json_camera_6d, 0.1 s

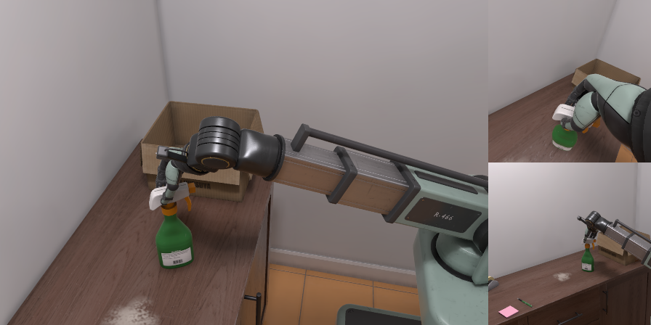R -165 61 888, -39 79 47, -27 -59 76, 23, tips 15 26 124, 21 64 125, 4 64 125, -12 64 122. Camera 802, 0 -79 -61
{"arm": {"position": [-0.165, 0.061, 0.888], "rotation": [-0.881, -0.174, -0.440, -0.265, -0.589, 0.763], "gripper": 0.023, "thumb": [0.015, 0.026, 0.124], "index": [0.021, 0.064, 0.125], "middle": [0.004, 0.064, 0.125], "ring": [-0.012, 0.064, 0.122]}}

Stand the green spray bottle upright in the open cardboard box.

{"arm": {"position": [-0.165, 0.061, 0.888], "rotation": [-0.881, -0.174, -0.440, -0.265, -0.588, 0.764], "gripper": 0.006, "thumb": [0.015, 0.028, 0.124], "index": [0.021, 0.060, 0.125], "middle": [0.004, 0.061, 0.125], "ring": [-0.013, 0.060, 0.122]}}
